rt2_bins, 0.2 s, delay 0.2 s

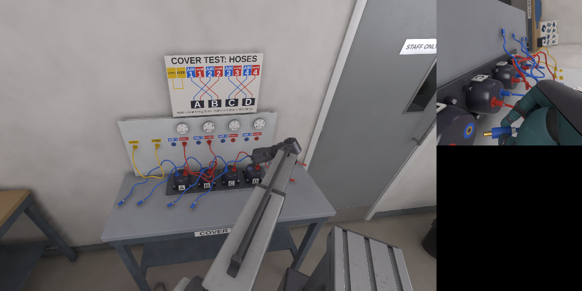R 160 -728 1021, 41 -56 -72, 76 65 -7, 0, tips 13 39 122, 20 60 122, 7 33 70, -8 29 63, -17 28 69. Base. Head -64 35. Camera -10 89 1696, 35 -74 -58, -90 -43 0

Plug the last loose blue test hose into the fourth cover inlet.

0 132 122 117 135 108 120 254 128 128 128 128 128 128 128 128 128 128 128 128 128 128 128 128 128 128 128 128
